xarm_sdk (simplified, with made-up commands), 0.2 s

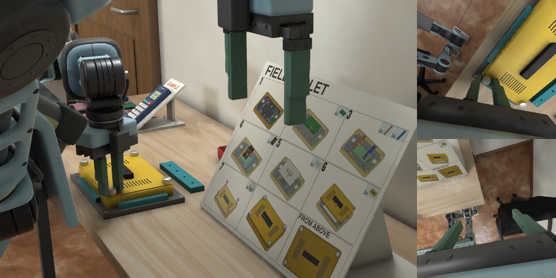R 365 -404 1101, -1 -1 -100, 0 -100 1, 110. L 351 157 813, 0 1 -100, 91 42 0, 25. Base. Camera 21 -1011 1283, 40 87 -31, 90 -43 -3
right.set_servo_cartesian([364.5, -403.9, 1101.5, 179.7, 0.5, -0.1])
right.set_gripper_position(850)
left.set_servo_cartesian([351.1, 157.0, 812.7, 180.0, -0.6, 114.5])
left.set_gripper_position(195)
base.move(0.0, 0.0, 0.0)

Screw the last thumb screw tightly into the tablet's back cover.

right.set_servo_cartesian([364.5, -403.9, 1101.6, 179.7, 0.5, -0.1])
left.set_servo_cartesian([351.1, 157.1, 812.7, 180.0, -0.6, 137.0])
